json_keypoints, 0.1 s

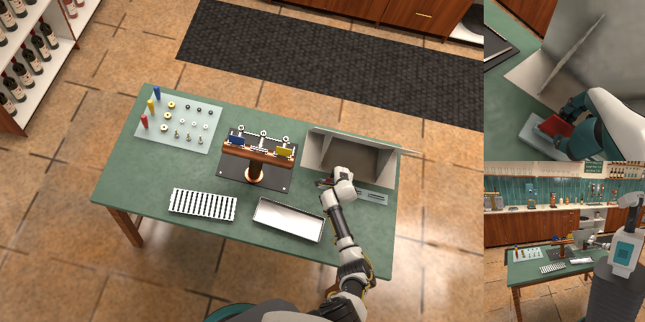R 471 -601 46, 8 -7 -99, 76 -64 10, 16, tips 14 31 124, 24 62 125, 6 62 125, -10 40 66, -21 39 59. Base. Camera 63 122 1552, 38 -24 -89, -43 -90 6
{"arm": {"points": [461.4, -592.8, 165.7, 457.2, -589.4, 44.5, 484.5, -612.2, 48.2], "thumb": [14.5, 31.5, 123.9], "index": [23.6, 61.9, 125.1], "middle": [5.8, 62.4, 125.5], "ring": [-9.7, 40.0, 66.1], "little": [-21.3, 39.1, 59.5]}, "base": [0.0, 0.0, 0.000]}

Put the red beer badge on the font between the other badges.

{"arm": {"points": [462.1, -592.4, 166.8, 460.9, -591.5, 45.9, 482.4, -609.4, 48.9], "thumb": [15.5, 35.5, 123.9], "index": [23.6, 57.9, 125.1], "middle": [5.8, 57.5, 125.5], "ring": [-9.7, 39.9, 66.1], "little": [-21.1, 39.1, 59.5]}, "base": [0.2, 0.1, 0.000]}
